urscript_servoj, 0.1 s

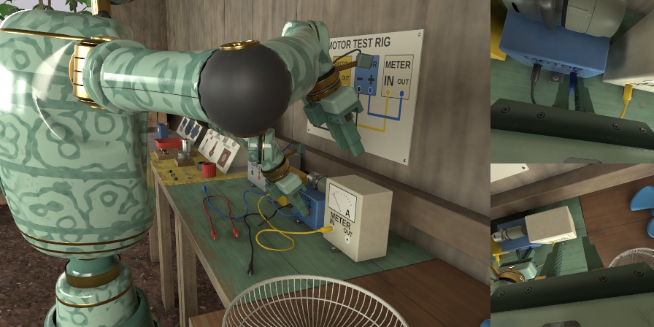R joints 90 73 -72 128 100 -98 -95, 479 -319 255, 52 0 -86, -2 -100 -1, 34. L joints 74 -9 -95 76 66 -100 -58, 499 -119 48, 55 0 -84, 0 -100 0, 10. Torso joints 327. Base. Camera 44 -893 406, 35 90 -26, 93 -36 0
servoj([1.5658, 1.2770, -1.2486, 2.2296, 1.7431, -1.7150, -1.6537]) # right
rq_move(176) # right
servoj([1.2975, -0.1534, -1.6567, 1.3322, 1.1442, -1.7471, -1.0144]) # left
rq_move(231) # left
set_torso([0.327])
set_base([0.000, 0.000, 0.0000])

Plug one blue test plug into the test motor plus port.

servoj([1.5663, 1.2770, -1.2485, 2.2302, 1.7435, -1.7157, -1.6529]) # right
servoj([1.2973, -0.1541, -1.6548, 1.3304, 1.1547, -1.7510, -1.0178]) # left
rq_move(176) # left
